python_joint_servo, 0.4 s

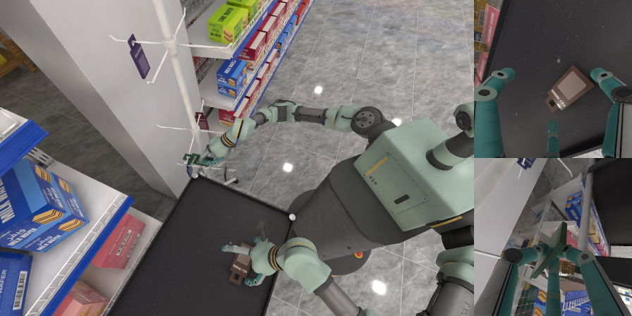R joints 44 52 -30 101 67 -90 -20, 634 -415 856, 70 -8 -71, 24 96 13, 5, tips 0 -16 147, 6 5 145, -6 5 146. L joints 99 25 -96 97 -127 73 -98, 613 17 923, 48 -29 -83, -83 -45 -33, 130, tips 0 73 146, 63 -37 147, -63 -36 146. Torso joints 253. Camera 652 76 1678, -17 -47 -87, -94 35 -1
right.servo_j([0.767, 0.910, -0.516, 1.756, 1.176, -1.571, -0.346])
right.gripper.move(0.005)
right.move_thumb(0.000, -0.016, 0.147)
right.move_index(0.006, 0.005, 0.145)
right.move_middle(-0.006, 0.005, 0.146)
left.servo_j([1.735, 0.430, -1.673, 1.700, -2.219, 1.275, -1.703])
left.gripper.move(0.130)
left.move_thumb(0.000, 0.073, 0.146)
left.move_index(0.063, -0.037, 0.147)
left.move_middle(-0.063, -0.036, 0.146)
torso.move(0.253)

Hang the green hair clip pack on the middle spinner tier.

right.servo_j([0.605, 0.878, -0.485, 1.850, 0.775, -1.417, -0.234])
right.gripper.move(0.000)
right.move_thumb(0.000, -0.004, 0.141)
right.move_index(-0.005, -0.002, 0.138)
right.move_middle(0.006, -0.004, 0.138)
left.gripper.move(0.131)
left.move_thumb(0.000, 0.074, 0.146)
left.move_middle(-0.063, -0.036, 0.147)
